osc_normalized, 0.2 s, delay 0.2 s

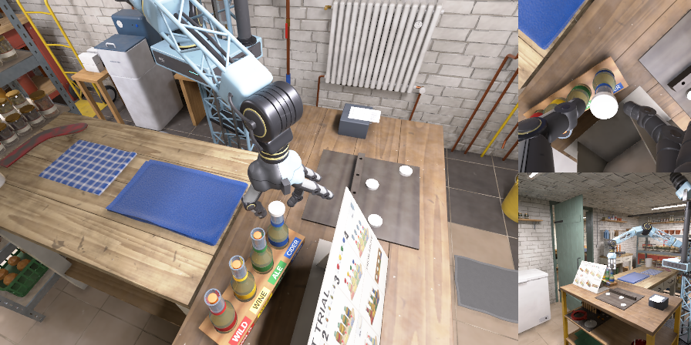R 437 745 208, 0 0 -100, -87 49 0, 55, tips 0 -40 176, 30 125 157, 0 38 178, -30 125 157. Base. Camera 743 1008 776, -47 -48 -74, -65 76 -8

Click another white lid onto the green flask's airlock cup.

[-0.074, -0.014, 0.195, 0.001, -0.001, -0.192, 0.26, 0.000, 0.000, 0.000, 0.000, 0.000, 0.000, 0.000, 0.000, 0.000, 0.000, 0.000, 0.000, 0.000, 0.000, 0.000]
